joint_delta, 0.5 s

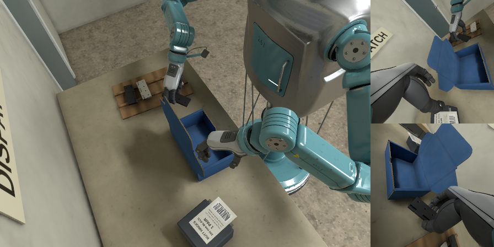R joints 66 46 -72 126 43 -72 39, 446 -115 95, 3 -7 -100, 80 60 -2, 33, tips 15 23 124, 21 70 126, 4 71 125. L joints 49 53 -20 122 74 -85 -6, 475 246 227, 13 3 -99, -65 76 -6, 53, tips 15 -13 124, 21 -80 126, 4 -81 125. Torso joints 283. Base. Camera 654 541 902, -19 -54 -82, -89 45 -9

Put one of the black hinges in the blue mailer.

R562391459422596549315485t501511498i500494498m500496499 L499500500499500501499501t500501500i500501500m500500500 B500500500
